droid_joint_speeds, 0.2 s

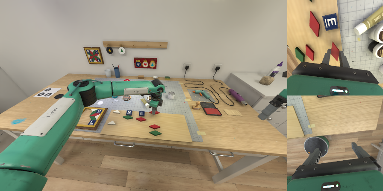R joints 100 90 -76 113 -80 113 -155, 408 -526 262, 0 0 -100, 0 -100 0, 110. L joints 90 7 -98 77 -89 82 -43, 619 -62 53, 0 0 -100, 92 -38 0, 29. Torso joints 621. Base. Camera 142 0 562, 79 3 -61, 3 -100 0

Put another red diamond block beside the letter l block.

[0.00, 0.00, 0.00, 0.00, 0.00, 0.00, 0.01, 0.00, 0.11, 0.33, 0.05, 0.36, 0.04, 0.08, -0.32, 0.79, 0.000, 0.000, 0.000, 0.00]
